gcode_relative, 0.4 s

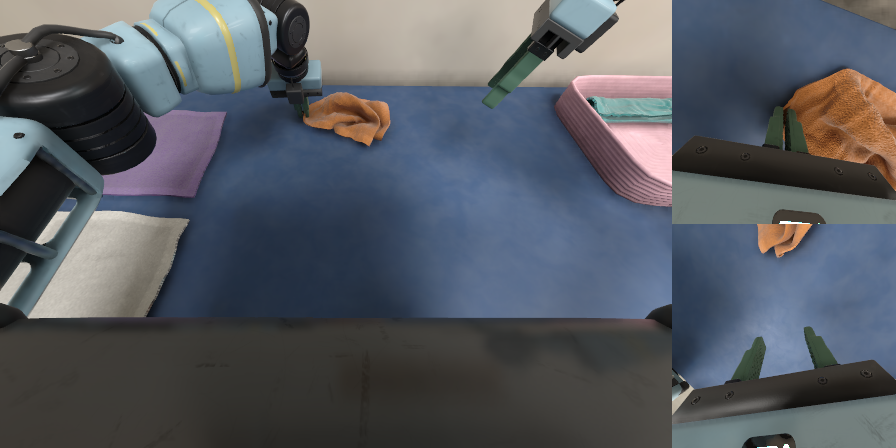R 569 -251 172, 5 27 -96, 87 -48 -8, 55. L 739 84 17, 29 -3 -96, 1 -100 4, 5. Base. Head 0 61. Camera 213 0 376, 48 0 -87, 0 -100 0

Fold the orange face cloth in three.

T2 G91 G1 X-0.1 Y-2.9 Z-0.1 A0.0 B0.0 C0.0 S7.0
